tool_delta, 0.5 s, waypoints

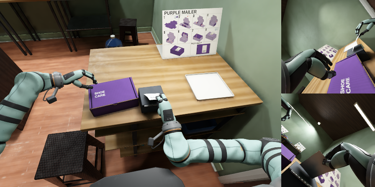R 79 420 302, -14 47 87, -8 -88 46, 0, tips 13 36 104, 17 45 105, 3 44 105. L -201 414 377, 56 81 19, -62 56 -55, 13, tips 13 -23 105, 18 -51 105, 4 -45 106. Base. Head -10 46. Camera 1387, 1 78 62, 100 -2 0

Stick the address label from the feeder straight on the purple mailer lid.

R500519491500500500500t501509496i500493497m500497499 L470494514491499520487t500489500i500509500m500502500 B500500500
